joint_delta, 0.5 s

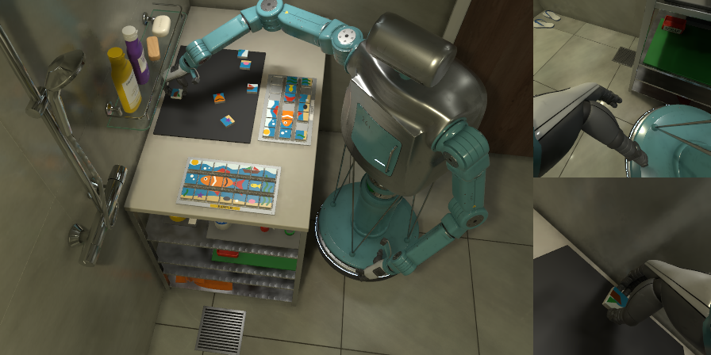R joints 83 78 -90 72 63 -45 51, 514 -650 861, 0 0 -100, 75 -67 0, 36, tips 15 21 124, 21 71 126, 4 71 126. L joints -8 18 -16 68 52 -36 1, 213 190 472, -42 -52 -75, -87 -3 50, 96, tips 15 12 123, 21 -106 124, 4 -106 125. Torso joints 263. Base. Camera 954 572 2219, -31 -44 -84, -82 57 0

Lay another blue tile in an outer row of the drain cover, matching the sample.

R472601505595673601188485t500510498i500493499m500495499 L500500500500499500500500 B500500500
